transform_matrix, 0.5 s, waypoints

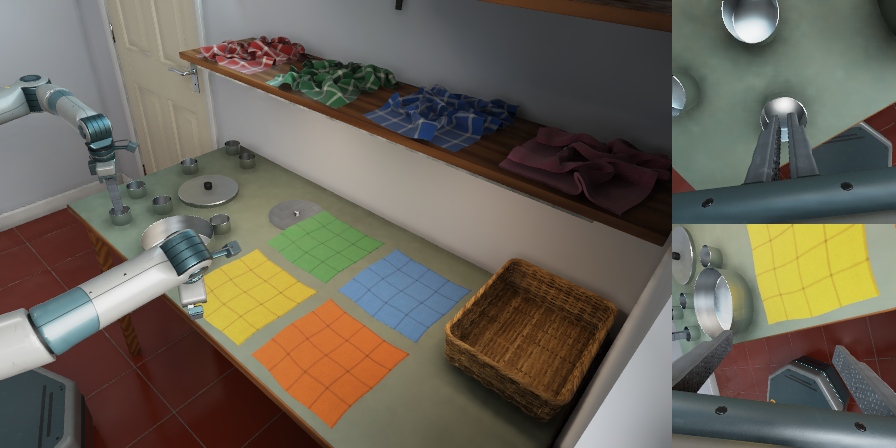R 697 -334 948, 2 61 -79, -5 -79 -61, 128. L 551 238 840, 0 0 -100, -2 -100 0, 10. Base. Camera 666 -1127 1647, 35 74 -58, 91 -40 4
right matrix: 0.999 -0.050 0.021 0.697 -0.053 -0.792 0.608 -0.334 -0.014 -0.608 -0.793 0.948; gripper: 0.128
left matrix: 1.000 -0.018 0.005 0.551 -0.018 -1.000 -0.003 0.238 0.005 0.003 -1.000 0.840; gripper: 0.010
base: 0.000 0.000 0.000

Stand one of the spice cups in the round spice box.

right matrix: 0.999 -0.050 0.021 0.697 -0.053 -0.792 0.608 -0.334 -0.014 -0.609 -0.793 0.948
left matrix: 1.000 -0.026 -0.003 0.551 -0.026 -1.000 0.002 0.238 -0.003 -0.002 -1.000 0.804
